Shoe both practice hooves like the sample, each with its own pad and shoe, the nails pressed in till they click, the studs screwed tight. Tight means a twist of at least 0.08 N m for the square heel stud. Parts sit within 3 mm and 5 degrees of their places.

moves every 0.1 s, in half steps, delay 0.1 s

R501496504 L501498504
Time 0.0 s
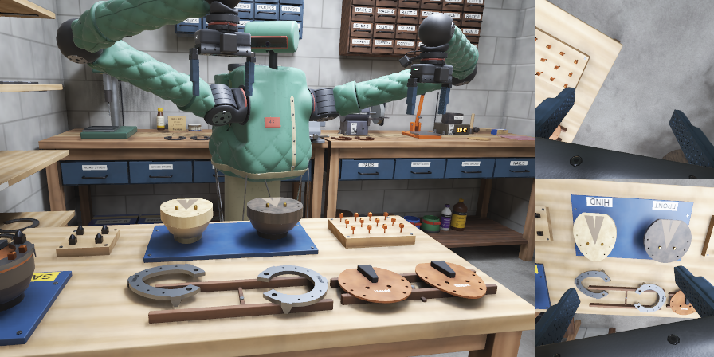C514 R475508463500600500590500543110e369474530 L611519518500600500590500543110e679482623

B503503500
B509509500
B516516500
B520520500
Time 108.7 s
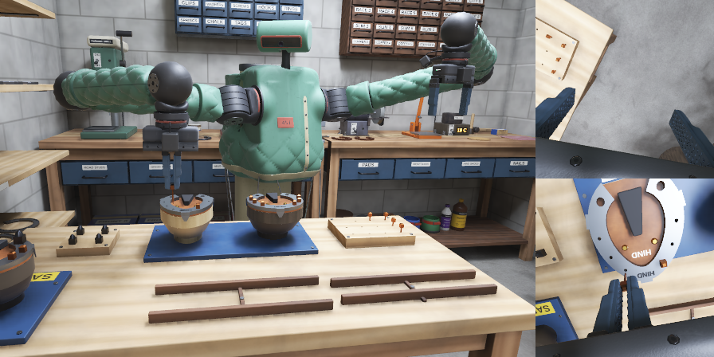C514 R450558448498600501599502516007e360508537 L624519513500600500590500543110e692482619

R501516504
R501520504
R501526504
R501528502
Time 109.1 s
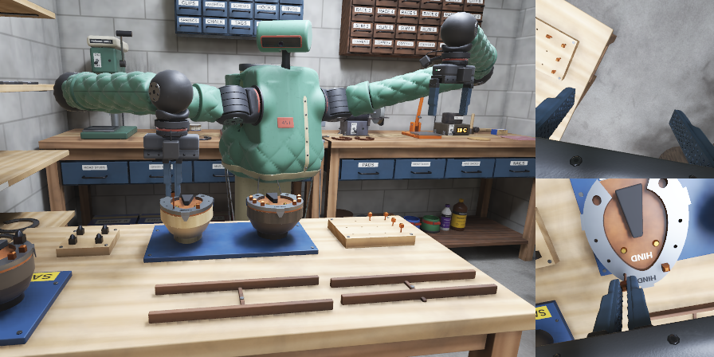C514 R450563448498600501599502516008e360510537 L624519513500600500590500543110e692482619

R501530502
R501526502
R501524502
R501518502
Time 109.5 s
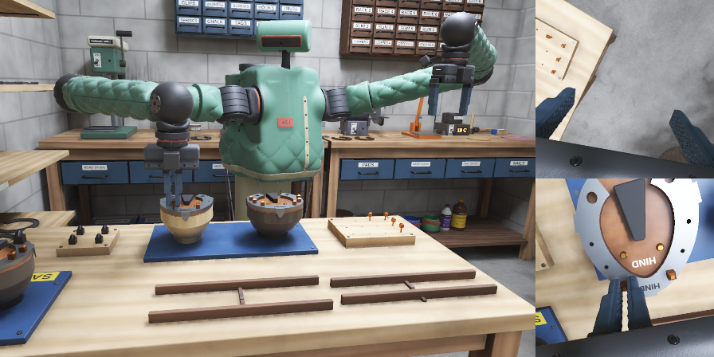C514 R450568448498600501599502516007e360511537 L624519514500600500590500543110e692483619

hold
hold
R501502504
R501498504502500499512
R501496504
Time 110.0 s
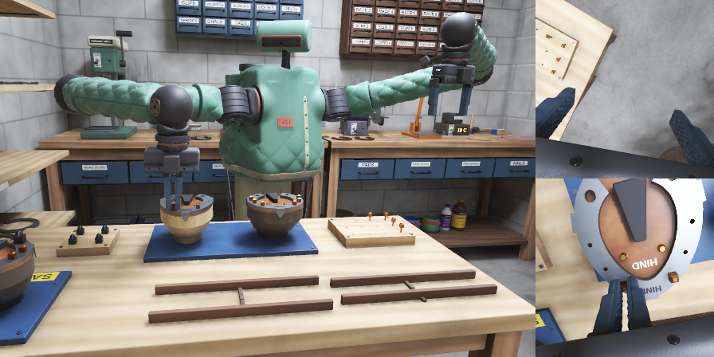C514 R450569448498600501599502516007e360511537 L624519513500600500590500543110e692483618

hold
hold
R501490504
R503468503
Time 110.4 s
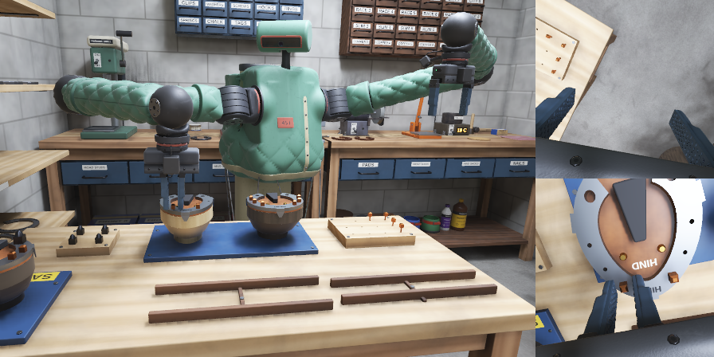C514 R450569448498600502599502516019e360511537 L624519513500600500590500543110e692483619

R512448507e515480485
R545450520e522472477
R578468534e535474463
R597486541e545474454
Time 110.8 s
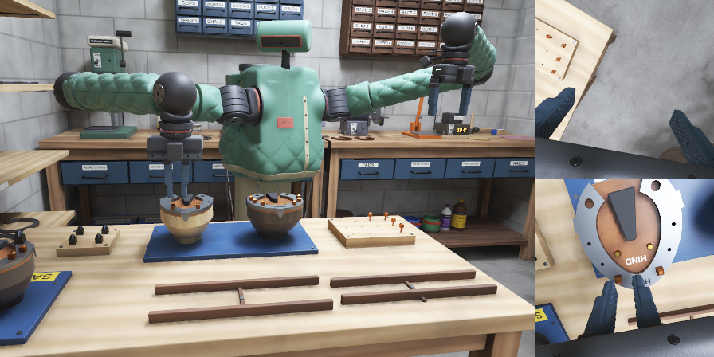C514 R456560451498600501599502516019e363507533 L624519514500600500590500543110e692482619

R603496541e552472450
R603498541499500498500e553472452
R600498542
R600496544
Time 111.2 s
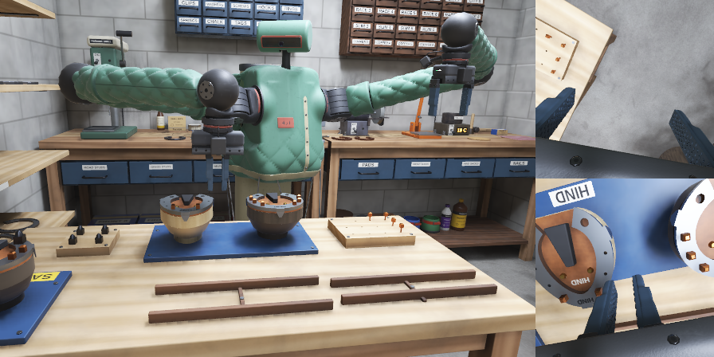C514 R478560459498600501599501516019e372501525 L624519513500600500590500543110e692482619

R600496542
R601496542e571470449
R602498544e575468449
R604496543499500498500e579472450
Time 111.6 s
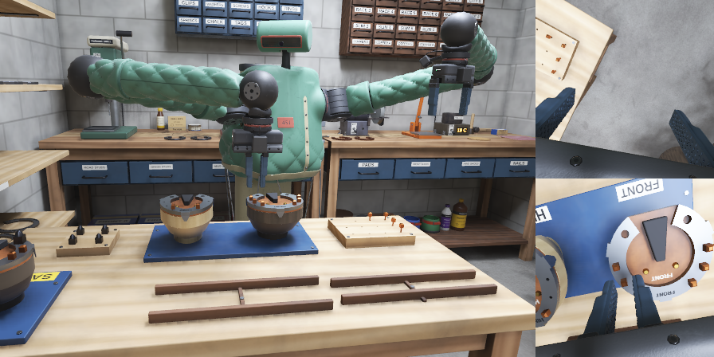C514 R499560467498600501599501516019e386495515 L624519513500600500590500543110e692482619

R602498544
R600498542
R601500542e593480453
R599510540e595486454
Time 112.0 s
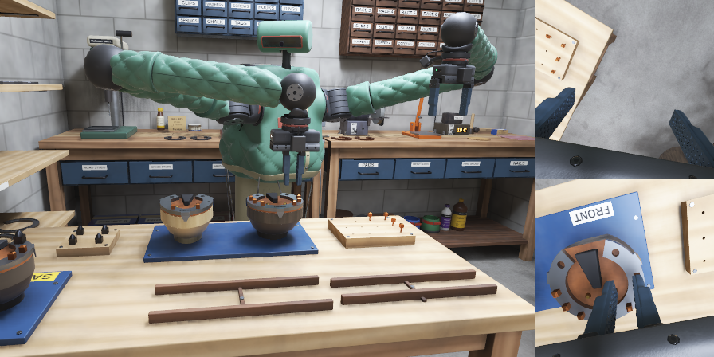C514 R521560476499600501599501516019e402490506 L624519513500600500590500543110e692482619

R600520542e597494455
R595530539498500499500e599500459
R594532537e600502463
R595534541e602508464
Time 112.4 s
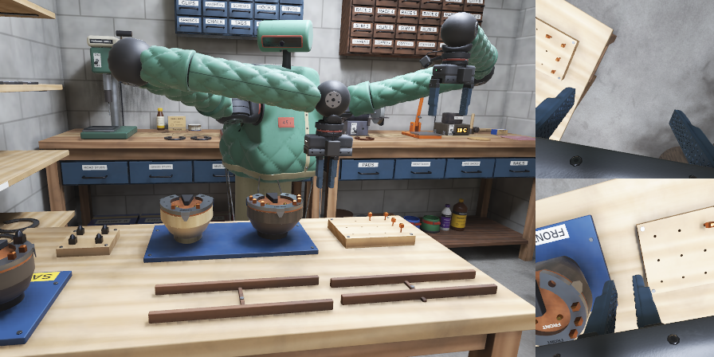C514 R543566484499600500599501516019e422488497 L624519513500600500590500543110e692482619

R595532539e605512468
R592532538e604512472
R583532535e595516477
R562536528e578524482
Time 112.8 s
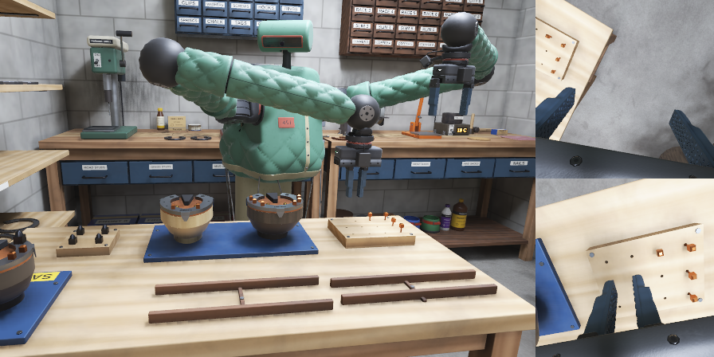C514 R563574492499600500599501516019e442489492 L624519513500600500590500543110e692482619

R543542521e558528485
R522546510e538530489
R507544504e523530491
R501528502e513522494
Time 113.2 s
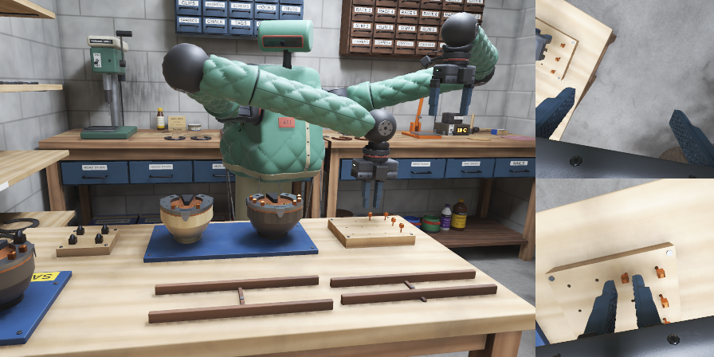C514 R572584495499600500599501516019e451494490 L624519514500600500590500543110e692482619

hold
hold
hold
hold
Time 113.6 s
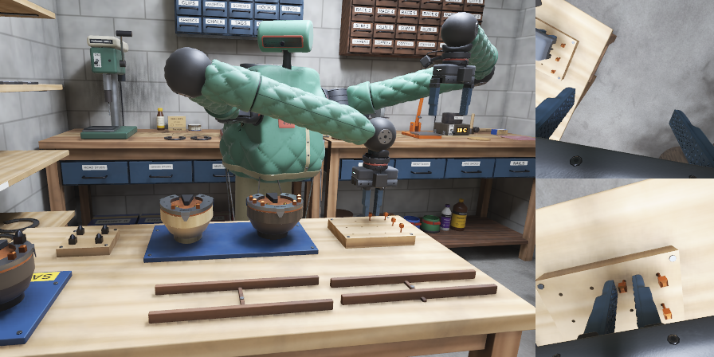C514 R572586495500600500599500516019e451494490 L624519514500600500590500543110e692482619

hold
R496498499
R495498497
R496498499
hold
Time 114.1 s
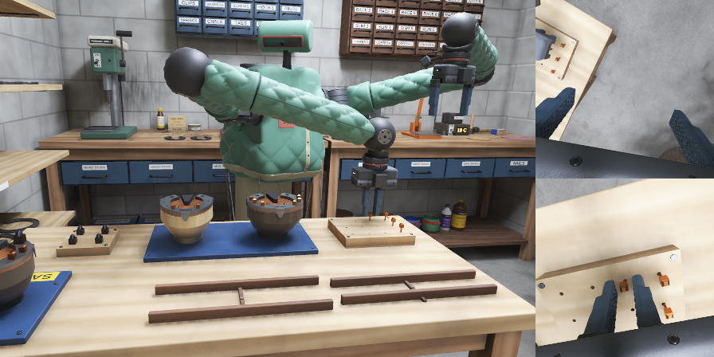C514 R572586495500600500599500516019e450494490 L624519514500600500590500543110e692482619

hold
R499498502499500498480
hold
R498496501500500500500
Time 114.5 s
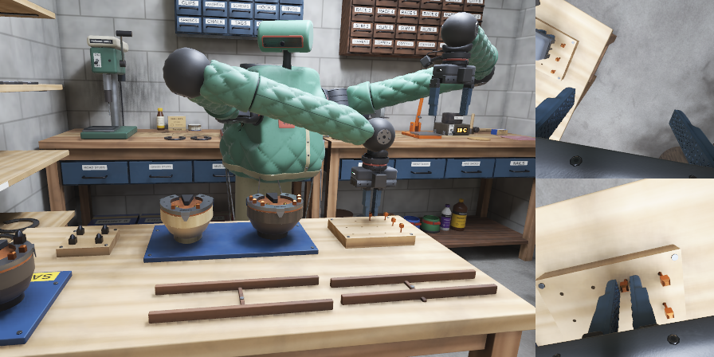C514 R571586495500600500599500516008e450495490 L624519514500600500590500543110e692482619

hold
hold
hold
R499470502
R494440500
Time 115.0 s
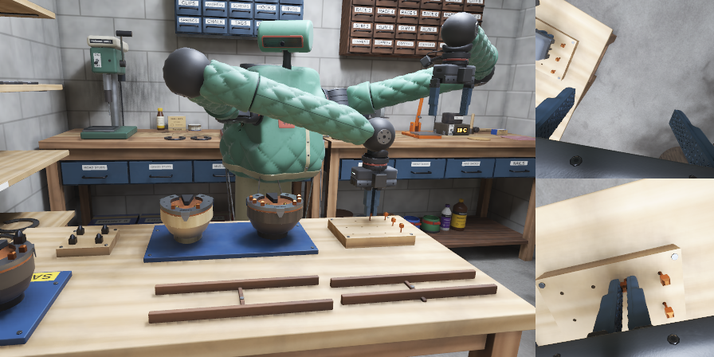C514 R571586495500600500599500516007e450494490 L624519514500600500590500543110e692482619

R477418494
R459416487e458472512
R431428476e436476516
R410450470e418494517
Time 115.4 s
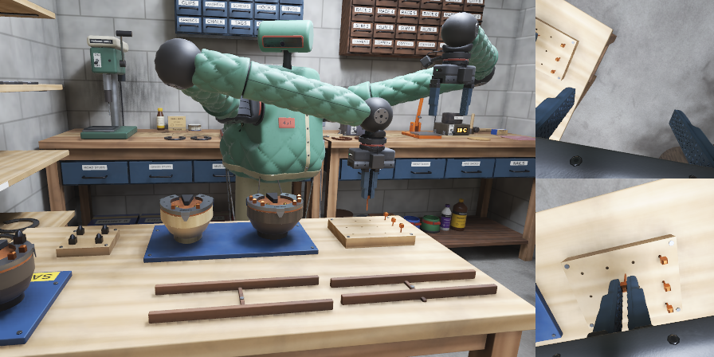C514 R565569493500600500599500516007e439487493 L624519514500600500590500543110e692482619

R398458465502500501500e408506520
R401460466e413508523
R403458466e416506526
R401458466e419506529
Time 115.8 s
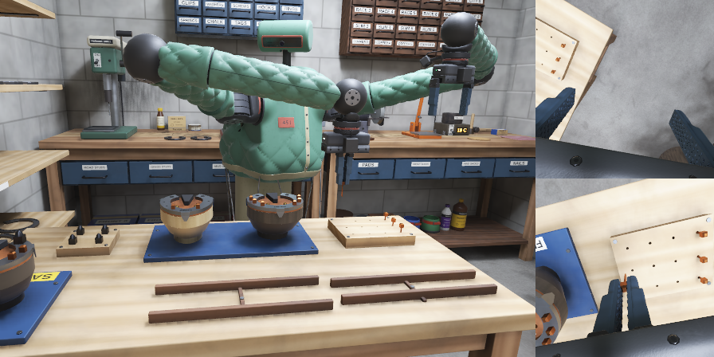C514 R544560485500600501599500516007e417487500 L624519513500600500590500543110e692482619

R403464467e423510530
R401470466501500502500e426514532
R396480463e426520534
R398490465e433522534
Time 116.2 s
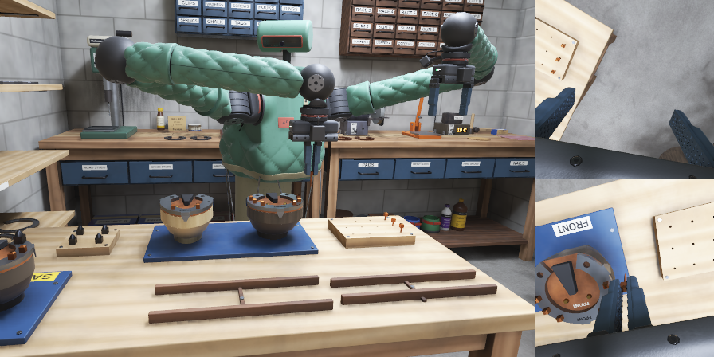C514 R522554477500600501599500516007e397489508 L624519514500600500590500543110e692482619

R398496463501500502500
R398496463
R398498465
R396498465501502502500e446524536
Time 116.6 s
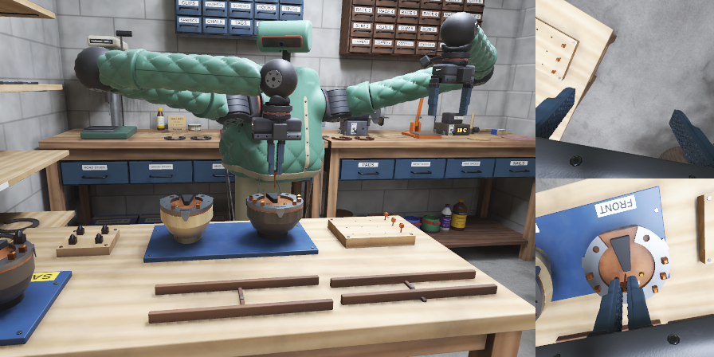C514 R500553469499600502599500517007e381496518 L624519513500600500590500543110e692482619

R396496465e450520537
R398496465e452524537
R408498468e463526529
R417500472501500502500e470520525
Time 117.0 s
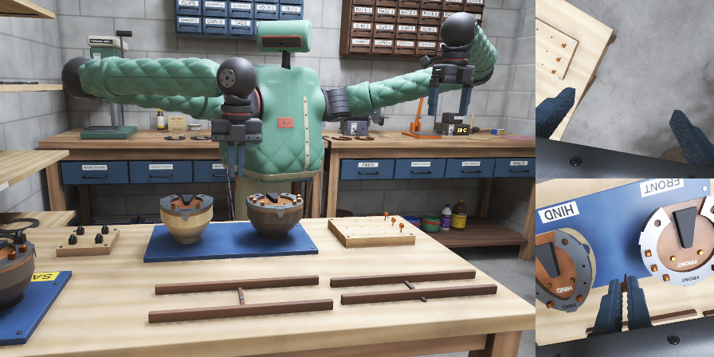C514 R477554461499600502599501516007e369502528 L624519513500600500590500543110e692482619

R440512480
R461518488
R484512496
R496502501
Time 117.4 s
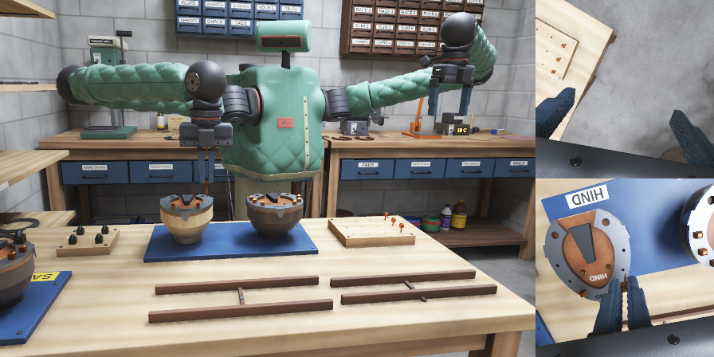C514 R465557457498600503599501516007e365505532 L624519513500600500590500543110e692483619

hold
hold
hold
hold
R503496503
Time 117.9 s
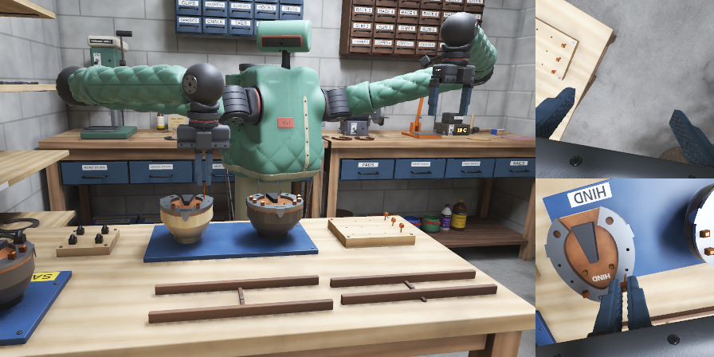C514 R465557457498600503599501516007e365505532 L624519513500600500590500543110e692482619

R506494505
hold
hold
hold
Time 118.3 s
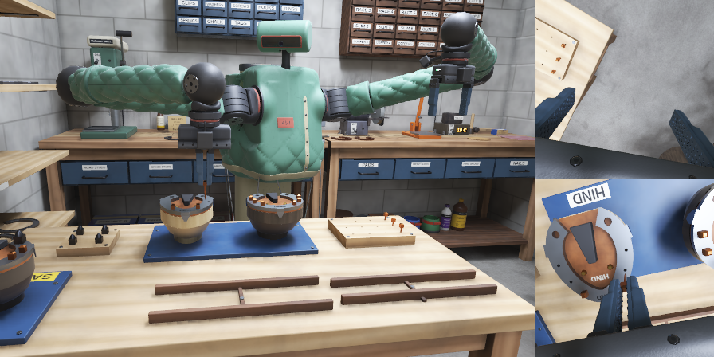C514 R466557457498600503599501516007e365505532 L624519513500600500590500543110e692482619

R501504502502500499500
R501512502504500499500
R501514502
R501516502
R501520504
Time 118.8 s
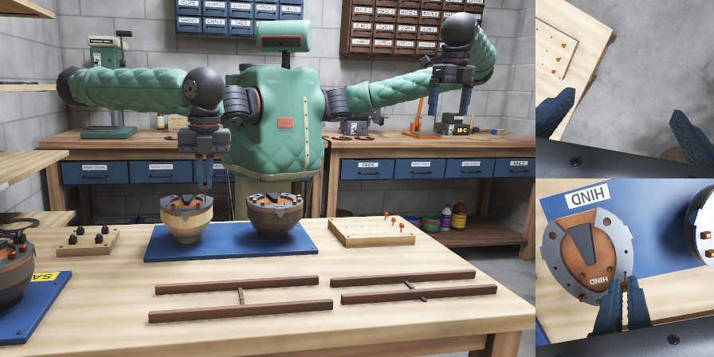C514 R466560457499600504599500516007e365506531 L624519513500600500590500543110e692482619

R501526504
R499528502
R499528502
R501526502
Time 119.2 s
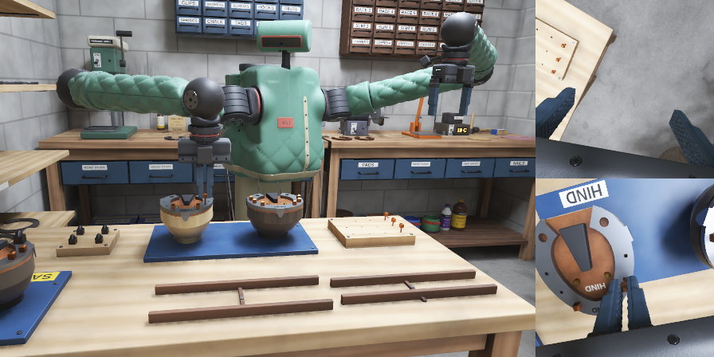C514 R466566457499600504599500516007e365507531 L624519514500600500590500543110e692482619

R501524502
R501518502
hold
hold
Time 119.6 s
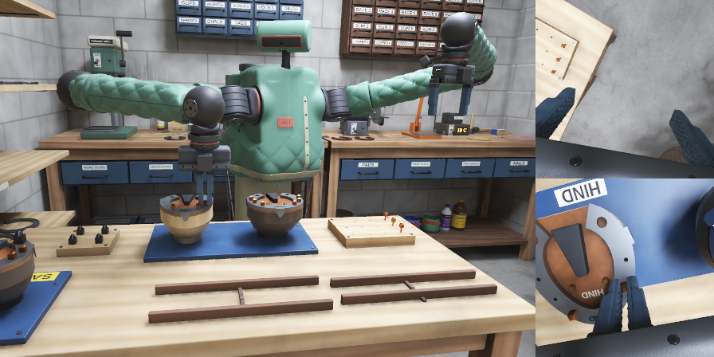C514 R466569457499600504599500516007e365508531 L624519513500600500590500543110e692482618

R501502502e510492491
R501498502500500500512
hold
hold
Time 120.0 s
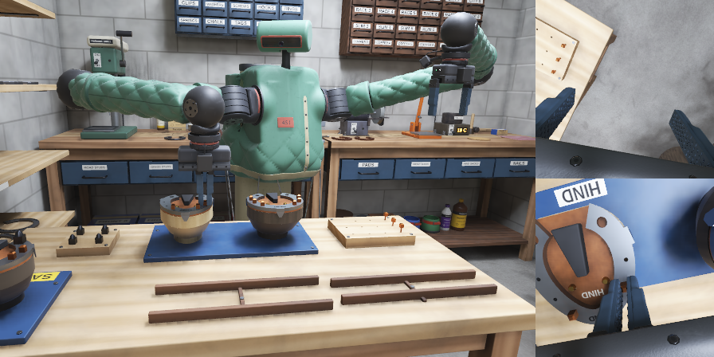C514 R466569457499600505599500516009e365507531 L624519513500600500590500543110e692483618

R501496504
R501492504
R504468505
R514446506
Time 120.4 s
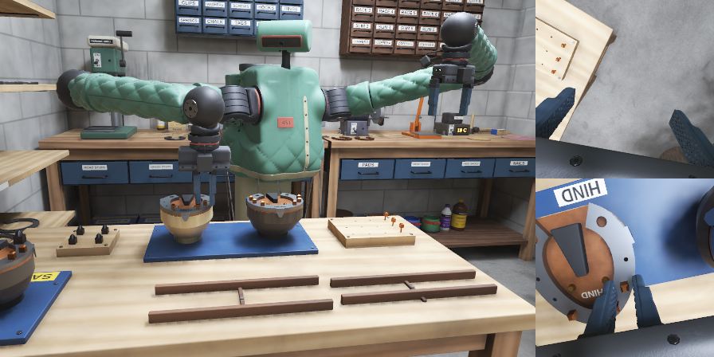C514 R466568457499600505599500516019e365507531 L624519513500600500590500543110e692482619

R550452515
R586470523e555468451
R606486528498498501500e565464444
R606494528e568468445
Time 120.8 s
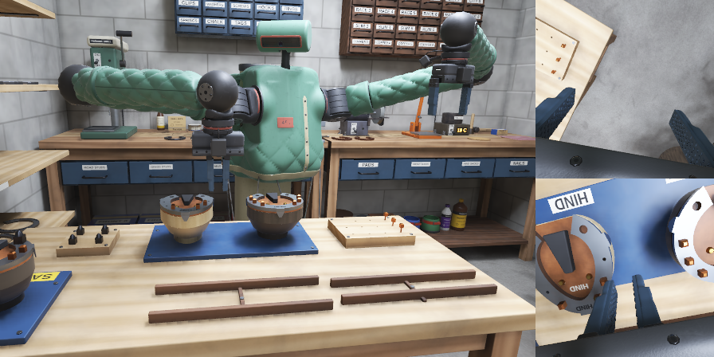C514 R478560460499600504599501516019e373501524 L624519514500600500590500543110e692483619

R606498530e573472444
R604498528e578474444
R608498529498500499500e587478442
R610498529e588476445
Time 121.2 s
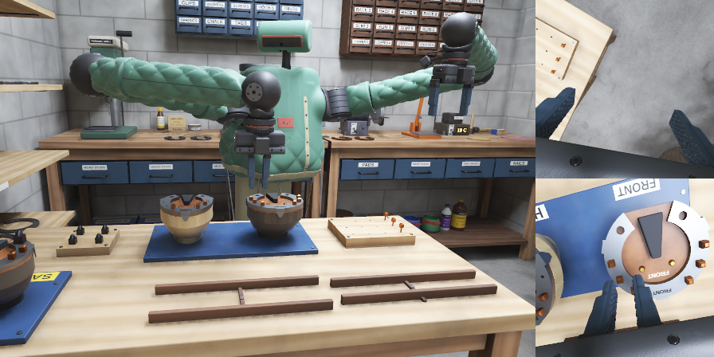C514 R502560465499600503599501517019e388495513 L624519513500600500590500543110e692482619

R606498528e589480449
R606498530e594484450
R608504529499500498500e599484453
R606510528
